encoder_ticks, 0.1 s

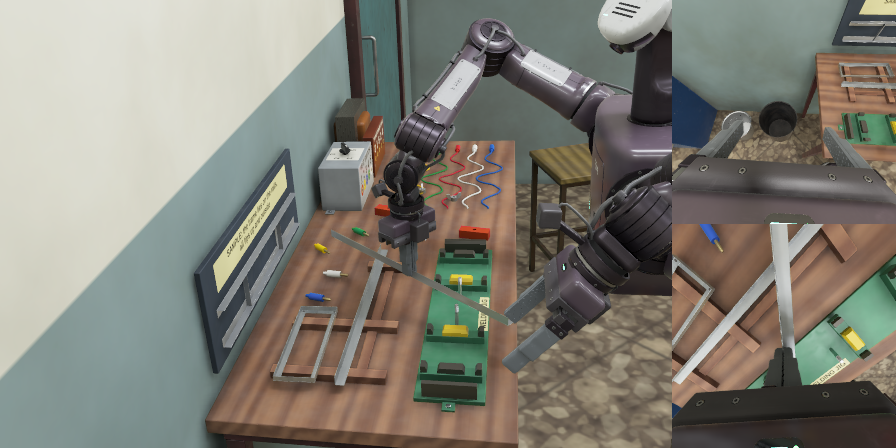R joints 121 18 -121 101 -65 25 30, 470 -60 108, 0 0 -100, -64 -77 0, 1. L joints 100 140 -44 144 -83 30 -77, 267 438 302, 68 5 -73, -1 -100 -8, 110. Torso joints 693. Base. Camera 274 1242 854, 23 -87 -44, -97 -21 -9
3428,2249,677,3194,1313,2334,2395,1,3186,3639,1553,3682,1103,2388,1167,110,693,0,0,2048

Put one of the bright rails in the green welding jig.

3450,2254,668,3235,1332,2337,2273,0,3185,3638,1554,3682,1103,2388,1167,110,693,0,0,2048
